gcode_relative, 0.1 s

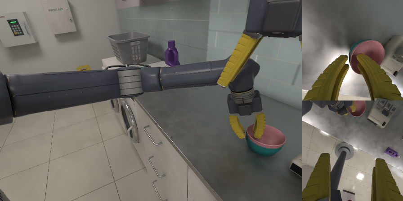R 507 -146 1226, 0 0 -100, 7 -100 0, 110. L 708 -90 963, 12 -25 -96, 40 -87 28, 23. Camera 191 -212 1379, 55 68 -49, 74 -67 -10

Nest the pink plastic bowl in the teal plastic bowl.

T2 G91 G1 X0.0 Y0.1 Z1.7 A0.0 B0.0 C0.0 S63.6
